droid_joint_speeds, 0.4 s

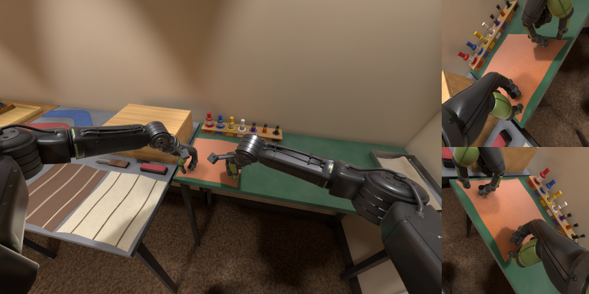R joints 74 12 -88 80 53 -66 50, 535 45 31, -12 -6 -99, 90 41 -13, 19, tips 15 30 124, 24 63 126, 6 64 125, -10 40 66, -22 39 59. L joints 88 49 -108 91 79 -44 18, 539 227 29, -13 8 -99, -86 48 15, 18, tips 15 -30 124, 23 -63 126, 6 -63 125, -10 -40 66, -22 -39 60. Torso joints 391. Base. Head 10 42. Camera 106 17 566, 73 13 -67, 18 -98 0

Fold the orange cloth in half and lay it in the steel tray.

[-0.01, 0.00, -0.01, -0.01, -0.01, 0.01, 0.00, 0.81, 0.000, 0.000, 0.000, 0.000, 0.000, 0.000, 0.000, 0.000, 0.000, 0.000, 0.000, 0.000, 0.000, 0.000, 0.000, -0.02, 0.00, 0.00, -0.01, -0.01, 0.01, 0.00, 0.81, 0.000, 0.000, 0.000, 0.000, 0.000, 0.000, 0.000, 0.000, 0.000, 0.000, 0.000, 0.000, 0.000, 0.000, 0.000, 0.000, 0.000, 0.000, 0.000, 0.00, 0.00]
